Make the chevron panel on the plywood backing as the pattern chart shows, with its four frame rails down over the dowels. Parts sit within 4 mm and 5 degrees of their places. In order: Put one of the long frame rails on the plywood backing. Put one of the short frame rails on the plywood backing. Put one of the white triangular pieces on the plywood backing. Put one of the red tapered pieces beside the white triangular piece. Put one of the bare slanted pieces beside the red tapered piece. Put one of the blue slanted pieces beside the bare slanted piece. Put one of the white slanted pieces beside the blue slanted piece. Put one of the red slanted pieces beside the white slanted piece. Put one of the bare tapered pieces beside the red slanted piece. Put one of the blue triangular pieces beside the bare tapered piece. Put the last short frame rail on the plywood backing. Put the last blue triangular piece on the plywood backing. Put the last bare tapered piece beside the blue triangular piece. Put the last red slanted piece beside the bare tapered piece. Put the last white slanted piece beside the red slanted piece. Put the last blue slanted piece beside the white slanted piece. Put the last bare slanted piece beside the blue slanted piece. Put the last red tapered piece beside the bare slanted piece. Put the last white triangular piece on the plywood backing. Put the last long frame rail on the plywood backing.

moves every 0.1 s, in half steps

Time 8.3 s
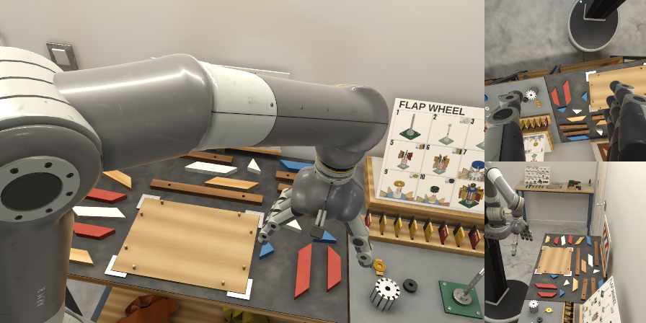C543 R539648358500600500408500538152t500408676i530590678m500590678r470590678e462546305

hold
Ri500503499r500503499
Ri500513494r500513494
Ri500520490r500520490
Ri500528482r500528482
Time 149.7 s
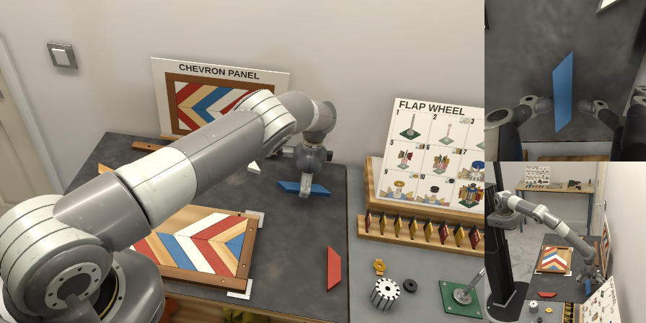C543 R557728470501600506515494599039t500467658i530623659m500530660r470624657e513609392

hold
R502512498500494500500t500506500i500502498m500495500
R501524496500488500500
R501518496m500495500
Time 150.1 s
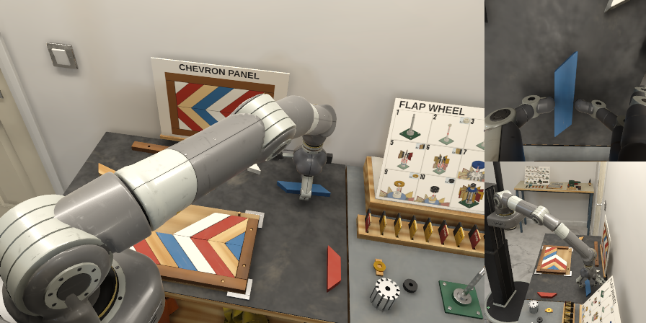C543 R557731469500600506510494599031t500472658i530622660m500526660r470624657e513611391

Rt500503500m500495500
R500500500t500502500m500495500
Rt500502500m500495500
Rt500499499m500499499
Rt500500499i500500499m500497498r500495504
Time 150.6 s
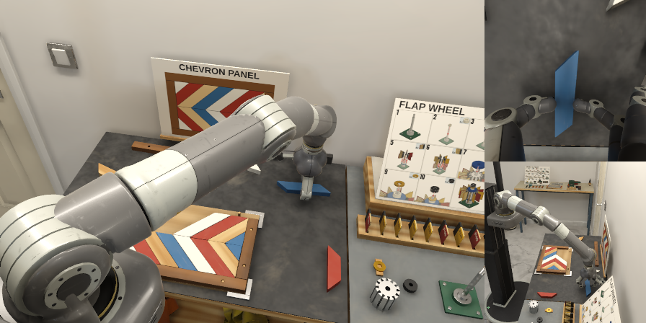C543 R557731469501600507510493599027t500473658i530621660m500523660r470624657e513612391

Ri500498501r500493506
Rt500502500i500498502m500496499r500493506
R500494500i500499500r500492506
R500474500e510476490
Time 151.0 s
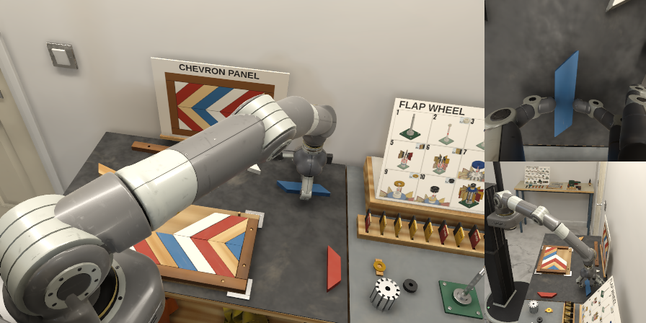C543 R557731469501600506510494599027t500472658i530616665m500522660r470617663e513611391

R496450499500502500500t500502499i500501499r500495503
R473442487500514500500r500496502
R448444478500528500500
R426456471500542500500e479390496
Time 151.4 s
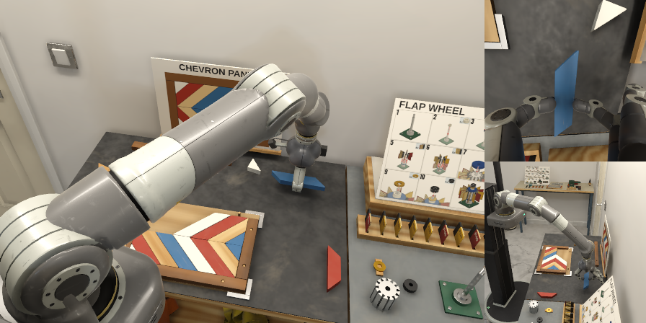C543 R551719467502600507521493598027t500472658i530613667m500522660r470611667e514594388

R410478460500560500500e447394522
R401494456498572502500e415406543
R403498457498576502500e398424550
R407498459498580500500
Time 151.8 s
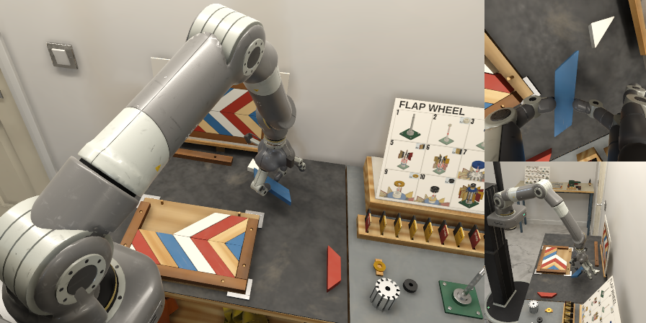C543 R527716456505600505573492568027t500472658i530613667m500522660r470610667e497573396

R405498459498584500500
R401500458500588500500
R399500458498590500500
R397500459498592500500
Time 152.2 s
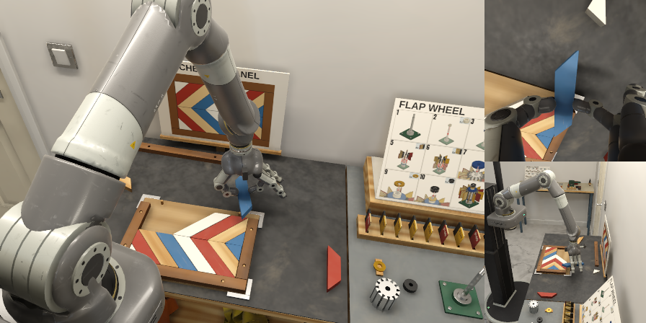C543 R506716447507600501600493505027t500472658i530613667m500522660r470610667e476563402

R397500457498590500500
R394500455498590500500
R392502454498586498500
R392504456498578498500
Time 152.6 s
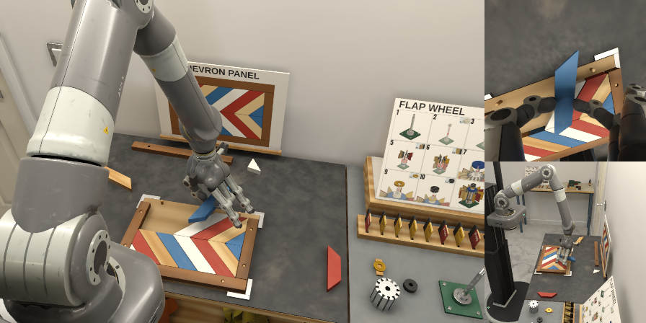C543 R482716437507600496580492441027t500472658i530613667m500522660r470610667e453559406

R405510459498564500500
R425514467498546500500
R453518479500526500500
R475520489500512500500
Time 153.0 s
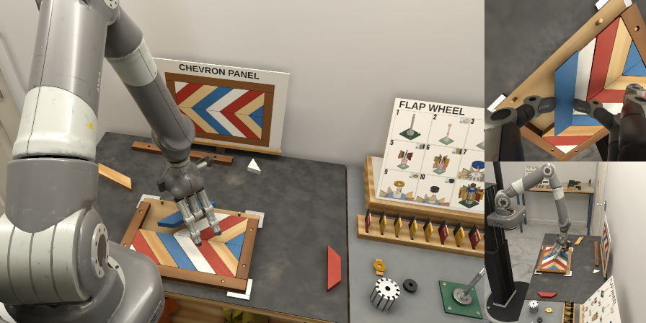C543 R467720431505600494558492419027t500472658i530613667m500522660r470610667e440559406

R490518494
R498510500
R500504502
hold
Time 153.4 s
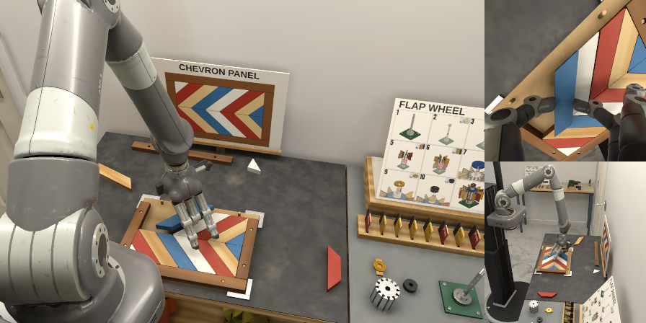C543 R467722430505600493557492419027t500472658i530613667m500522660r470610667e439561408

hold
hold
R502508498500502502500
R499518496
R500522498
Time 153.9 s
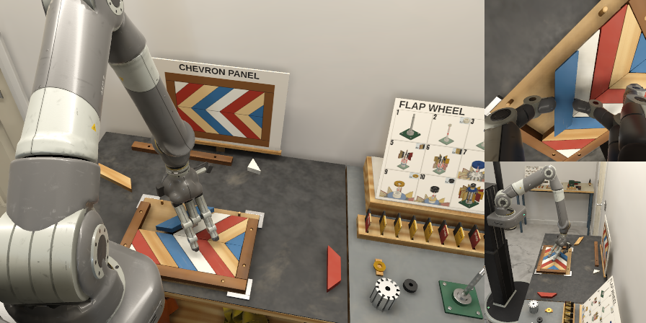C543 R466724430504600493557492418027t500472658i530613667m500522660r470610667e441562408

R500520500
R502514498
R501508496
R502504498
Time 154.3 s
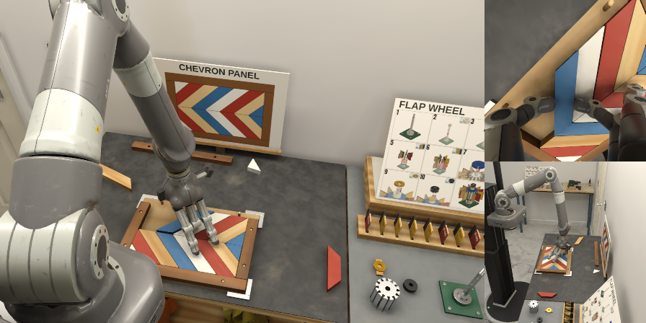C543 R467727430504600493557492418027t500472658i530613667m500522660r470610667e442565410

R500502498
R500500498
hold
hold
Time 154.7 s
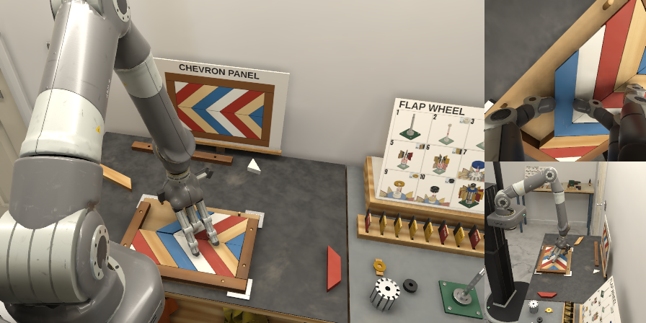C543 R467728429504600494557492418027t500472658i530613667m500522660r470610667e443565410

hold
Rt500501500i500502499m500498499
Rt500499500i500501500m500499500
Rt500498500m500502500
Rt500497500m500503500
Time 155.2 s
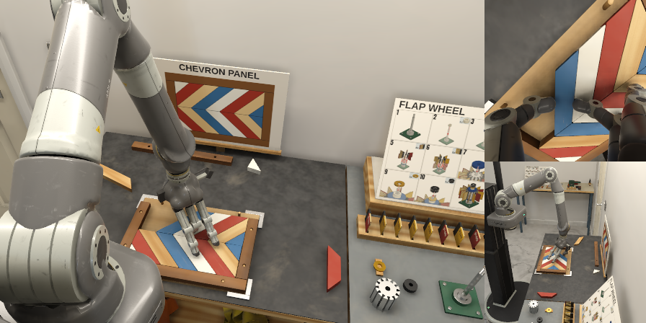C543 R467728429504600494557492418027t500472658i530614666m500522660r470610667e443565410

Rt500494500i500502498m500508500r500503498
Rt500496500i500507494r500508494
Ri500506495r500509494
Rr500508495
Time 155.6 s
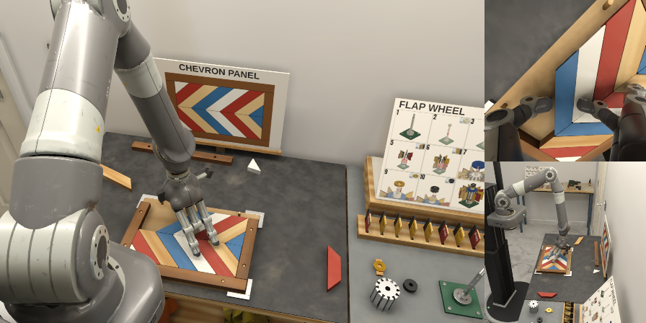C543 R467728429504600494557492418039t500467658i530614666m500530660r470618662e443565410

Rr500506496
Ri500505496r500505496
R497486503500498500500t500501500
R491464506500494500500i500505496
R469456525500478500500i500505496
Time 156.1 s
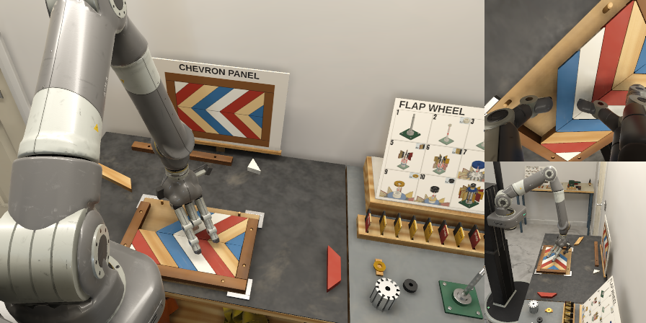C543 R466724430504600494559493419039t500468658i530617664m500530660r470624658e441562408

R435464551500454500500i500505496
R413478570500432500500i500505496
R404492576500416500500i500505495
R407498571500410500500i500504496
